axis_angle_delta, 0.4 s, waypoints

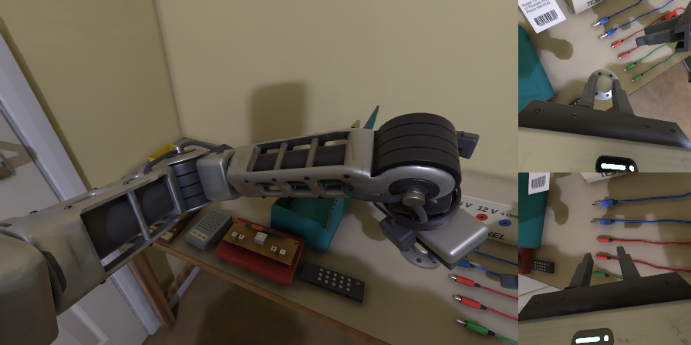R 479 -246 84, 43 42 -80, 34 -90 -28, 42. L 423 -79 158, 41 -36 -84, -66 -75 0, 26. Base. Head 26 36. Camera 119 38 446, 73 36 -59, 44 -90 0

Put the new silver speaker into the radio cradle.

right position: 0.0 0.0 0.0
left position: -0.6 12.7 10.7; rotation: -0.35 -0.47 0.81 13.2; gripper: 0.0
base: 0.0 0.0 0.0
